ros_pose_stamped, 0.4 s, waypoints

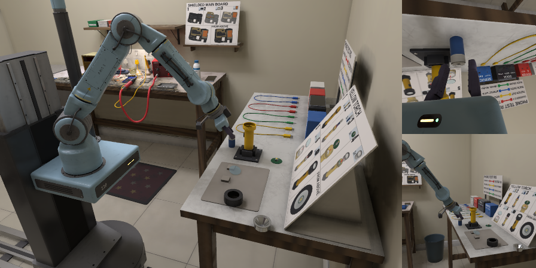R 592 243 59, 52 21 -83, -38 93 0, 38. Base. Camera 849 -721 533, -33 84 -44, 94 35 -4
pose: {position: {x: 0.5924, y: 0.2433, z: 0.0587}, orientation: {x: -0.185, y: 0.938, z: 0.056, w: 0.287}}
gripper: {position: 0.0381}
base: {forward: 0.0000, left: 0.0000, turn_left: 0.000}

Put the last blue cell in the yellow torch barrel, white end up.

pose: {position: {x: 0.5941, y: 0.2403, z: 0.0528}, orientation: {x: -0.185, y: 0.938, z: 0.056, w: 0.287}}
base: {forward: -0.0001, left: 0.0000, turn_left: 0.000}
